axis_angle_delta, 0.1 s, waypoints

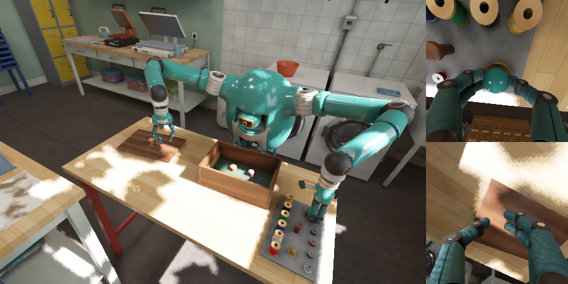R 441 -317 93, -1 0 -100, 62 -78 -1, 23, tips 0 -21 146, 12 20 147, -12 20 147. L 472 377 31, 2 0 -100, -100 -6 -2, 38, tips 0 28 145, 12 -28 147, -12 -27 146. Base. Camera 1074 253 679, -73 -36 -58, -46 89 3

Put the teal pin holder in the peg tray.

right position: 0.0 0.0 0.0; gripper: 2.3; thumb: 0.0 0.0 0.0; index: 0.0 0.0 0.0; middle: 0.0 0.0 0.0
left position: 0.0 0.0 -0.1; gripper: 2.4; thumb: 0.0 -0.1 0.0; index: 0.0 0.1 0.0; middle: 0.0 0.1 0.0
base: 0.0 0.0 0.0
